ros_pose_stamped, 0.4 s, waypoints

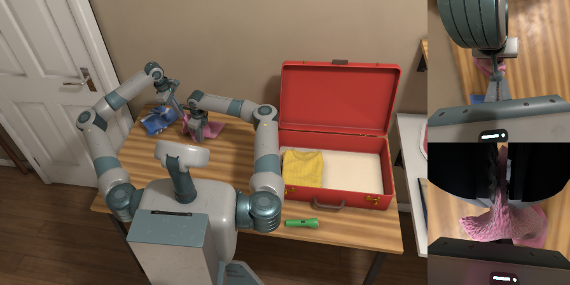R 642 117 776, 3 10 -99, 96 -27 0, 3. L 650 185 938, 5 -27 -96, -98 15 -10, 4. Base. Camera -574 -287 2050, 67 18 -72, 15 -98 -11
right_pose: {position: {x: 0.6424, y: 0.1167, z: 0.7760}, orientation: {x: -0.796, y: -0.603, z: -0.040, w: 0.032}}
right_gripper: {position: 0.0026}
left_pose: {position: {x: 0.6498, y: 0.1846, z: 0.9380}, orientation: {x: 0.641, y: -0.755, z: 0.121, w: 0.067}}
left_gripper: {position: 0.0037}
base: {forward: 0.0000, left: 0.0000, turn_left: 0.000}

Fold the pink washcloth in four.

right_pose: {position: {x: 0.6371, y: 0.0932, z: 0.8016}, orientation: {x: -0.790, y: -0.611, z: -0.039, w: 0.032}}
right_gripper: {position: 0.0010}
left_pose: {position: {x: 0.6493, y: 0.1833, z: 0.9395}, orientation: {x: 0.650, y: -0.750, z: 0.102, w: 0.064}}
left_gripper: {position: 0.0020}
base: {forward: 0.0000, left: -0.0001, turn_left: 0.000}
